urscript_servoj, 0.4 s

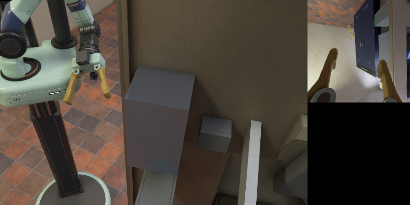R joints -93 30 133 -68 75 2, 251 175 1209, 91 -21 -35, 33 90 30, 100. Torso joints 940. Camera 834 159 1739, -67 24 -70, 30 95 4
servoj([-1.6308, 0.5323, 2.3212, -1.1914, 1.3036, 0.0355])
rq_move(0)
set_torso([0.940])

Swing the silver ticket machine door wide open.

servoj([-1.5424, 0.4690, 2.3468, -1.2171, 1.2440, 0.0497])
